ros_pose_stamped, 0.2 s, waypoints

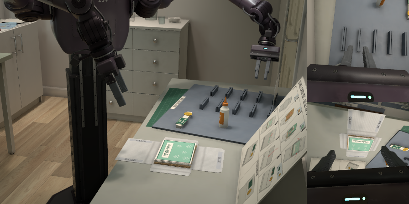R 526 3 203, 12 37 -92, -95 31 0, 110. L 315 626 146, 43 -37 -82, -65 -76 0, 24. Base. Camera 1597 -277 600, -88 31 -36, 33 94 2
right_pose: {position: {x: 0.5263, y: 0.0034, z: 0.2032}, orientation: {x: -0.576, y: 0.792, z: 0.116, w: 0.162}}
right_gripper: {position: 0.1100}
left_pose: {position: {x: 0.3147, y: 0.6258, z: 0.1463}, orientation: {x: 0.895, y: -0.333, z: 0.280, w: 0.103}}
left_gripper: {position: 0.0237}
base: {forward: 0.0000, left: 0.0000, turn_left: 0.000}

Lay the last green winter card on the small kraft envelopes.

right_pose: {position: {x: 0.5268, y: 0.0032, z: 0.2032}, orientation: {x: -0.571, y: 0.797, z: 0.116, w: 0.162}}
left_pose: {position: {x: 0.2807, y: 0.6627, z: 0.1492}, orientation: {x: 0.896, y: -0.330, z: 0.277, w: 0.108}}
base: {forward: -0.0001, left: 0.0001, turn_left: 0.000}
